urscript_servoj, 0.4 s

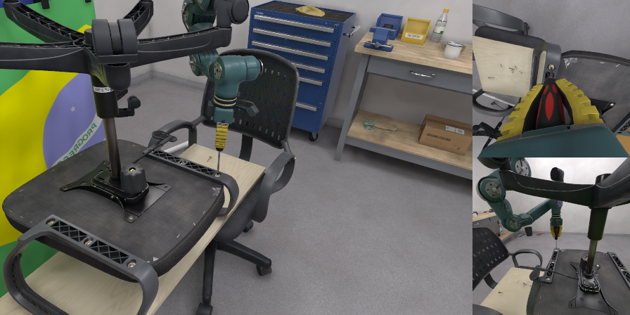R joints 35 -59 65 105 -2 -115 118, 117 -161 887, -7 2 -100, 45 -89 -5, 15. Torso joints 321. Base. Camera 529 -955 1425, -34 76 -55, 89 45 7
servoj([0.6034, -1.0276, 1.1383, 1.8264, -0.0298, -2.0048, 2.0600])
rq_move(214)
set_torso([0.321])
set_base([0.000, 0.000, 0.0000])

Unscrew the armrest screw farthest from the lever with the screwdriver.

servoj([0.5467, -1.0810, 1.1052, 1.8905, -0.0816, -1.9296, 1.1589])
rq_move(244)
set_torso([0.317])
set_base([0.000, 0.000, 0.0002])
